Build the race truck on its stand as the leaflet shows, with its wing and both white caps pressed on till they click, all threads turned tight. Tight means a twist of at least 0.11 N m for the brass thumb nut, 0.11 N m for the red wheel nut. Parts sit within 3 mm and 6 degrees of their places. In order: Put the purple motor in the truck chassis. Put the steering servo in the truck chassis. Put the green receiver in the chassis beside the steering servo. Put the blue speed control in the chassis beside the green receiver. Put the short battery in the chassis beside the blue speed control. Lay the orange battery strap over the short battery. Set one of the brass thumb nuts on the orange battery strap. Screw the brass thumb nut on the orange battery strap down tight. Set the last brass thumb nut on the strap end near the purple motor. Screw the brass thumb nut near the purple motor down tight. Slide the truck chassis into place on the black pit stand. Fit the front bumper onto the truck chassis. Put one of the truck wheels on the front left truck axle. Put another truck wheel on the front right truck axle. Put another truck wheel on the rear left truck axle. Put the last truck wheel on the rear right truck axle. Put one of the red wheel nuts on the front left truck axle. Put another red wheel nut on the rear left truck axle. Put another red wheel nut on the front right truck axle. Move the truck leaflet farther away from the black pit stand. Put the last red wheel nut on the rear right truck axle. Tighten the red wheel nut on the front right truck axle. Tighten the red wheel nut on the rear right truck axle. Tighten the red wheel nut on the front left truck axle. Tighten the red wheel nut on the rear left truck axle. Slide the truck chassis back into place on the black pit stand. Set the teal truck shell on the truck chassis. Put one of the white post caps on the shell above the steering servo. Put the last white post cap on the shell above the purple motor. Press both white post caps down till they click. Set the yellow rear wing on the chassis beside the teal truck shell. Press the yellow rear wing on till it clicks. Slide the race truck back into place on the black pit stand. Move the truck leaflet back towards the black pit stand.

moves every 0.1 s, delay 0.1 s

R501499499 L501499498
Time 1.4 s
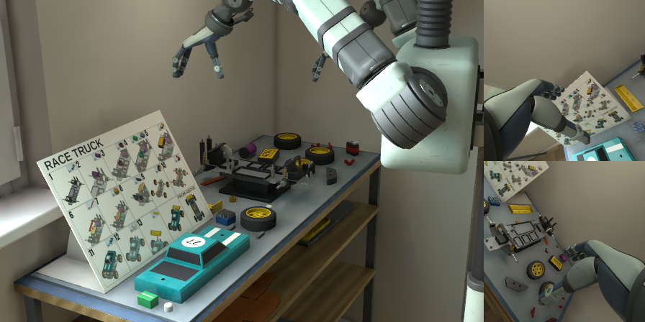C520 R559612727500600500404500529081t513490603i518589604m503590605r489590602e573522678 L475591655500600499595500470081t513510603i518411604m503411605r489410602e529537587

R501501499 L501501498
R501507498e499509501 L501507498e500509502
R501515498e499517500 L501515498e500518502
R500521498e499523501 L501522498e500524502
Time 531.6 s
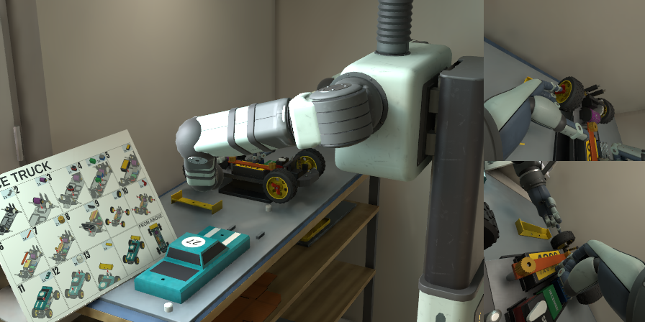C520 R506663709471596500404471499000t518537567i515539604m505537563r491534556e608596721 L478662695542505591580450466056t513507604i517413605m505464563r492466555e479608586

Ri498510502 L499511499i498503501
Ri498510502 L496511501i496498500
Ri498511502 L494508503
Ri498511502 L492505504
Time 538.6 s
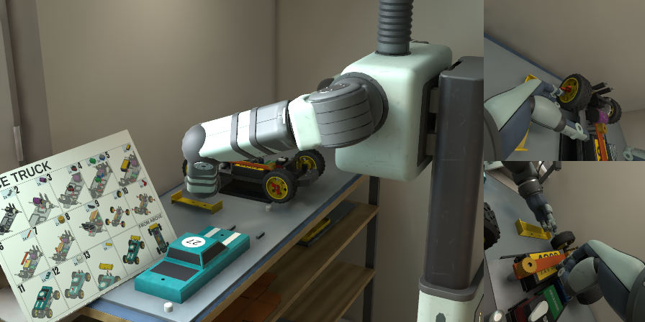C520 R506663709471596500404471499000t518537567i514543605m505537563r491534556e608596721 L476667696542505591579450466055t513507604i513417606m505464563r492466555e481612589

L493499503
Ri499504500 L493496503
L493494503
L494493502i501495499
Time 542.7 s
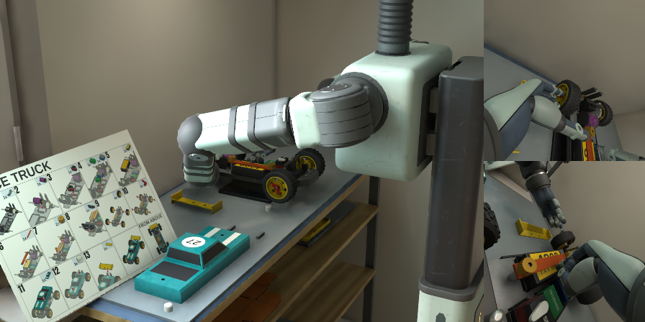C520 R506663709471596500404471499000t518537567i514543605m505537563r491534556e608596721 L475660697542505591579450466055t513507604i513417606m505464563r492466555e479607588

L505502495499500500500i500497499
L506504496
L505505496i499498499
L504506496
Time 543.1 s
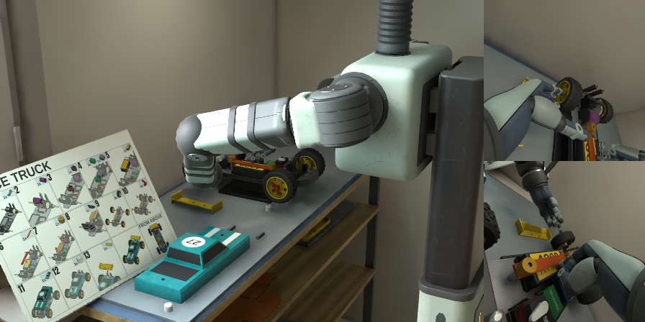C520 R506663709471596500404471499000t518537567i514543605m505537563r491534556e608596721 L477662695542505591580450466055t513507604i514415605m505464563r492466555e478607587

L502504498
L501502499
Li498497498
Ri500504500
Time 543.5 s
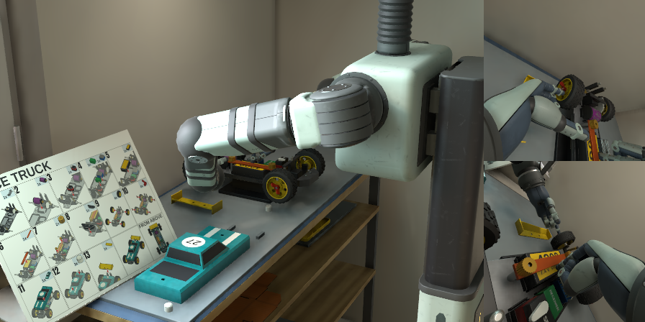C520 R506663709471596500404471499000t518537567i514543605m505537563r491534556e608596721 L478663695542506590580450466055t513507604i513416606m505464563r492466555e479608587

Li498496498
hold
L500501499i498495498
Ri499504500 L501503499501500500500
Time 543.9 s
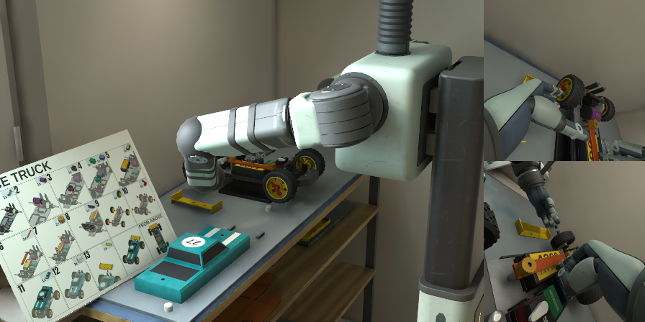C520 R506663709471596500404471499000t518537567i514543605m505537563r491534556e608596721 L478663695542506590580450466055t513507604i513416605m505464563r492466555e479608587

L501505500
L500506500i498495498
L500505500
Li498495497
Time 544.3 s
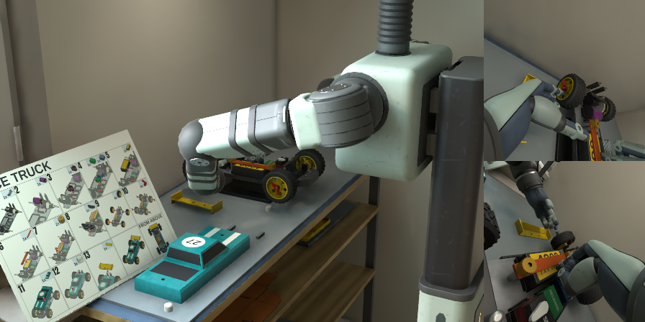C520 R506663709471596500404471499000t518537567i514543605m505537563r491534556e608596721 L478664695542505591580451465055t513507604i513416605m505464563r492466555e479609587

Li498494497
hold
Li497494497
L500503500499500498500i497493496
L499506500i497492496
L499508500i497492496
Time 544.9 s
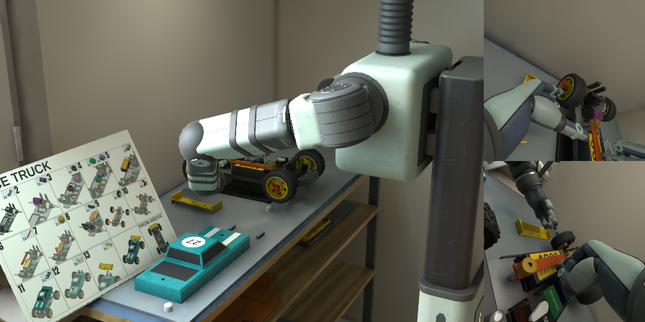C520 R506663709471596500404471499000t518537567i514543605m505537563r491534556e608596721 L478664695542505591580450466055t513507604i513416606m505464563r492466555e480610587

L498508501i497491495
L498507501i496489495
L499506501i495488494
Li495487493
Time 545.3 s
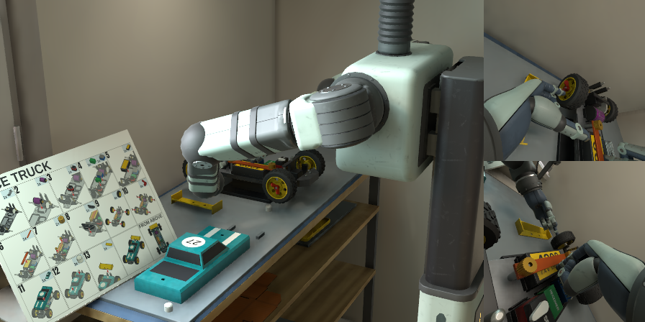C520 R506663709471596500404471499000t518537567i514543605m505537563r491534556e608597721 L477665695542504591580451466054t513507604i514418606m505464563r492466555e480611588

Ri500503500 Li494486493
Ri500503500 Li494485492
Ri500503500 Li494484492
Ri500503500 L499507501i494484492
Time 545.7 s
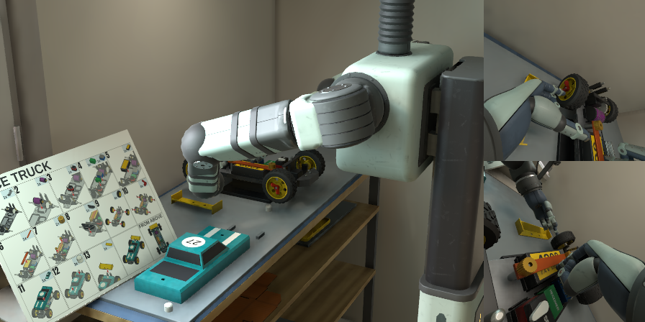C520 R506663709471596500404471499000t518537567i514543605m505537563r491534556e608597721 L477665695542504591580451466054t513507604i514418606m505464563r492466555e480611588

Ri500502500 L498507501i493484492
Ri500502500 L498507501
Ri500502500
Ri500502500
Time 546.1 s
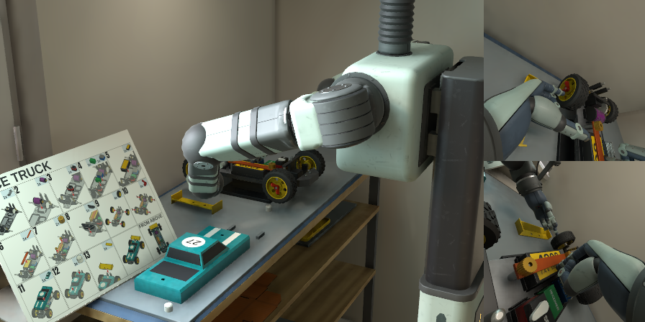C520 R506663709471596500404471499000t518537567i514543605m505537563r491534556e608597721 L477666696542504591580451465054t513507604i513418606m505464563r492466555e481611588

Ri500502500
Ri500502500
Ri500502500 L498508501
Ri500502500
Ri500501500 L498508501
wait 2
L499507501i493483491
L498507501i493483491
L497508502
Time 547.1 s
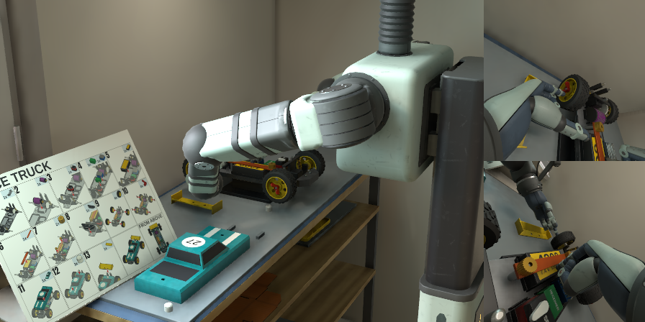C520 R506663709471596500404471499000t518537567i514543605m505537563r491534556e607597721 L477666696542504591580451465053t513507604i513419606m505464563r492466555e481612588

Li494483491
Ri500501499 Li494482491
Ri500501499
Li495481491
Ri500500499 Li495481491
Ri500500499 L498508502i495481491
L496508503i495481491
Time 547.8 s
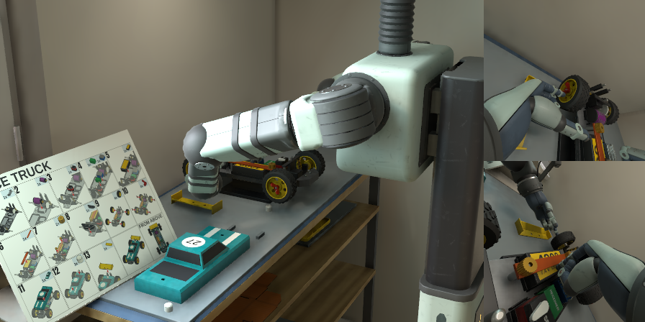C520 R506663709471596500404471499000t518537567i514543605m505537563r491534556e607597721 L476666696542504591580451465052t513507604i512421607m505464563r492466555e481612589

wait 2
Li496479491
Ri500500499 Li496478491
hold
Ri500500499 L497507503
Ri500500499 L496507504i497478491
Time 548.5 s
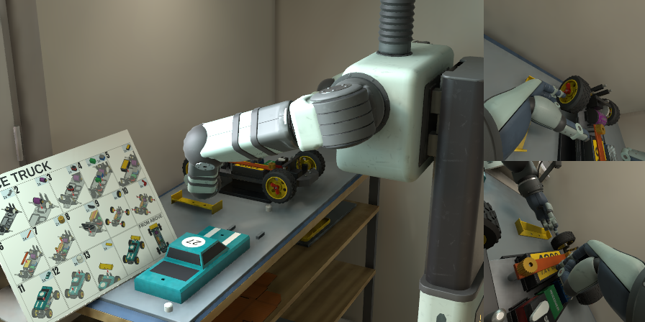C520 R506663709471596500404471499000t518537567i514543605m505537563r491534556e607597721 L475666696542504591580451466051t513507604i512423607m505464563r492466555e481612589

Ri500500499 L496506504
Ri500500499 L495505504i497476490
Ri500500499 L494505504498500499500i498476490
Ri500500499 L494505503
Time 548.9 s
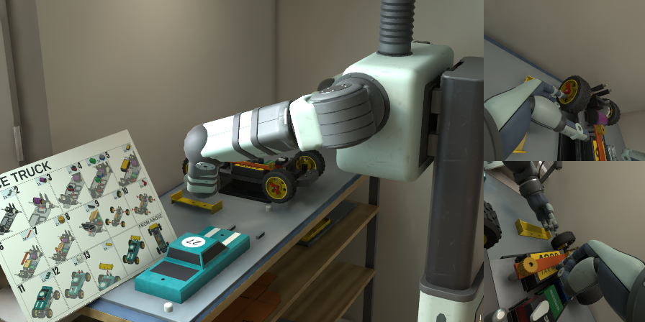C520 R506663709471596500404471499000t518537567i514543605m505537563r491534556e607597721 L475666697542505591579450466050t513507604i511425607m505464563r492466555e481612589

Ri500500499 L495505503i499474490
Ri500500499
Li500474490
Ri500499499 L494505503
L493504504i501473490
L493503504
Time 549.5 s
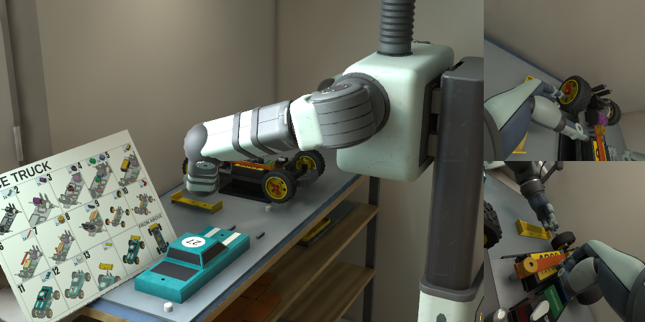C520 R506663709471596500404471499000t518537567i514543605m505537563r491534556e607597721 L475666697542505590579449466050t513507604i512426607m505464563r492466555e481611589

L492502505
L492501505i502472489
hold
Li504470489
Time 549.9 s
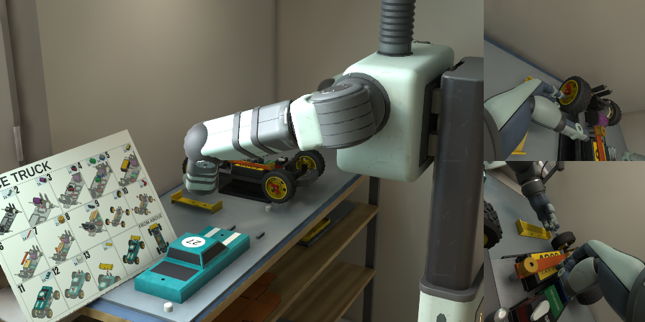C520 R506663709471596500404471499000t518537567i514543605m505537563r491534556e607597721 L475666697542506590579448466050t513507604i511426607m505464563r492466555e481611590

hold
Li505470489
Li505469489
L492501505
L491500505i506468488
Li506467488
Li507466487
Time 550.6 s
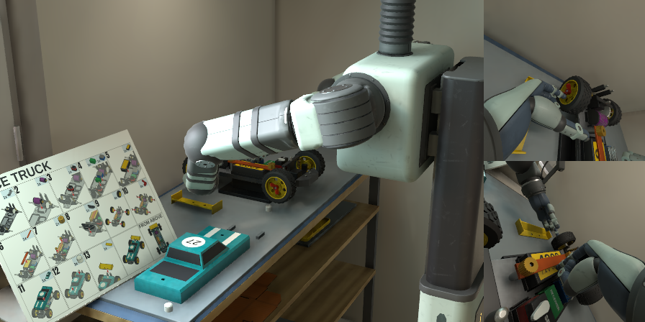C520 R506663709471596500404471499000t518537567i514543605m505537563r491534556e607597721 L475666697543506590579448466050t513507604i512426607m505464563r492466555e481611590

Li507465486
Ri500499499 Li508464485
L492502504i508463484
L494505503i509463483
Ri500498499 L496506501i509463481
